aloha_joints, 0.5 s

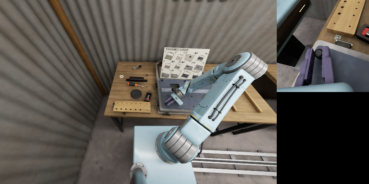R joints 47 54 26 121 -2 75 3, 358 -36 109, -42 81 -42, 88 47 1, 16. Torso joints 563. Base. Head 0 55. Camera 12 185 740, 57 0 -82, 0 -100 0
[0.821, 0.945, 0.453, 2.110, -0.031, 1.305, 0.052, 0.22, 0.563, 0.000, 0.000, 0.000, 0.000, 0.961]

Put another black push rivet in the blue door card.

[0.806, 0.991, 0.435, 2.106, -0.018, 1.256, 0.050, 0.01, 0.563, 0.000, 0.000, 0.000, 0.000, 0.961]
